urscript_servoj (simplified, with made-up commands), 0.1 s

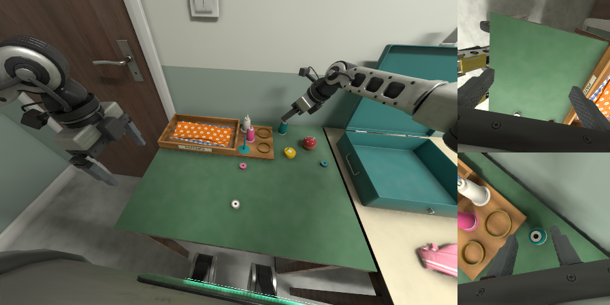R joints 86 26 -98 52 -71 55 -33, 649 -147 875, 29 39 -88, 80 -60 0, 48. L joints 81 84 -73 134 -81 92 -39, 301 287 950, 0 -10 -99, 100 1 0, 110. Torso joints 372. Base. Head 9 50. Camera 116 12 1240, 64 10 -76, 15 -99 0
right: servoj([1.5097, 0.4561, -1.7150, 0.9155, -1.2411, 0.9613, -0.5751])
right: rq_move(143)
left: servoj([1.4128, 1.4608, -1.2700, 2.3355, -1.4194, 1.6036, -0.6778])
left: rq_move(0)
set_torso([0.372])
set_base([0.000, 0.000, 0.0000])
set_head([0.1514, 0.8697])

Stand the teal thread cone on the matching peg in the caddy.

right: servoj([1.5051, 0.4543, -1.7150, 0.9124, -1.2418, 0.9581, -0.5770])
set_base([0.000, 0.000, 0.0001])
